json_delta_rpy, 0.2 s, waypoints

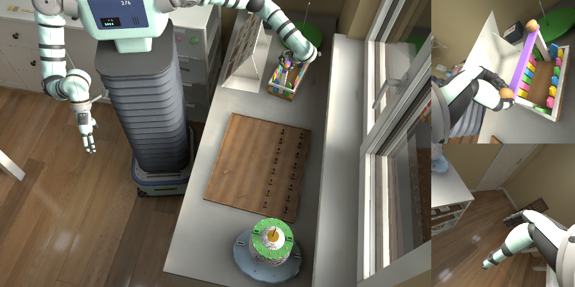R 456 -100 365, 0 0 -100, 100 0 0, 81, tips 13 -10 103, 18 89 104, 3 90 105. L 23 653 204, 0 0 -100, 89 46 0, 23, tips 13 -22 104, 17 -57 105, 4 -58 104. Base. Camera 1137 318 1405, -52 0 -85, 5 100 -3

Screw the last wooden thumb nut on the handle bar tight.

{"right": {"position": {"x": 0.0, "y": -0.2, "z": -0.2}, "rotation": {"roll": 0.0, "pitch": -0.1, "yaw": 0.0}, "thumb": {"thumb_x": -0.1, "thumb_y": 0.0, "thumb_z": 0.0}}, "left": {"position": {"x": 0.2, "y": -0.9, "z": 0.2}, "rotation": {"roll": 0.2, "pitch": 0.0, "yaw": -22.1}, "grip": 0.10, "thumb": {"thumb_x": 0.7, "thumb_y": -10.1, "thumb_z": -2.1}, "index": {"index_x": 0.2, "index_y": 5.8, "index_z": -1.4}, "middle": {"middle_x": 0.1, "middle_y": 2.4, "middle_z": -0.3}}, "base": {"forward": 0.1, "left": 0.0, "turn_left": 0.0}}
